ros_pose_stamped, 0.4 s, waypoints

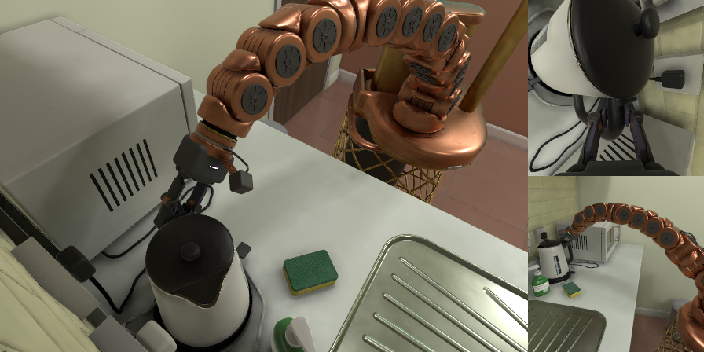R 683 -551 188, 61 -36 -71, 47 -56 68, 22. Camera 927 -382 600, -66 -8 -75, -16 99 4
pose: {position: {x: 0.6828, y: -0.5514, z: 0.1877}, orientation: {x: 0.853, y: 0.356, z: 0.228, w: 0.305}}
gripper: {position: 0.0221}

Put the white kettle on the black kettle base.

pose: {position: {x: 0.6843, y: -0.5537, z: 0.1892}, orientation: {x: 0.855, y: 0.356, z: 0.233, w: 0.297}}
gripper: {position: 0.0104}
